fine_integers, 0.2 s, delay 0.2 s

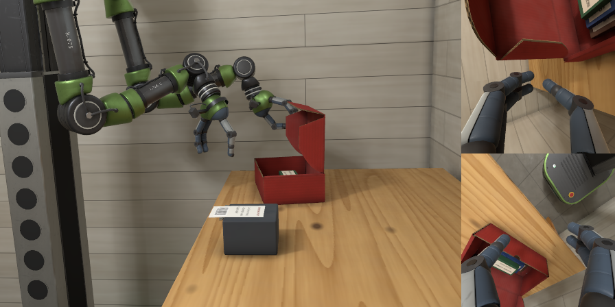R 414 -22 922, 0 1 -100, -82 57 0, 92, tips 0 -55 145, 12 54 147, -12 54 147. L 623 211 968, 81 -34 -47, -44 18 -88, 14, tips 0 16 146, 12 -15 147, -12 -15 146. Base. Camera 647 -1417 1187, -13 97 -19, 99 13 -4
41399,-2197,92193,-14550,27795,60,9201,0,-5510,14526,1151,5411,14680,-1151,5392,14675,62282,21127,96790,-12720,19124,-11463,1382,0,1609,14583,1152,-1486,14686,-1151,-1480,14645,0,0,0

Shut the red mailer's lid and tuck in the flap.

45062,38,94043,-9405,27986,4352,9255,0,-5483,14512,1152,5458,14668,-1151,5389,14657,62303,21100,96792,-12719,19124,-11463,1400,0,1588,14576,1152,-1527,14717,-1151,-1533,14709,0,18,-3
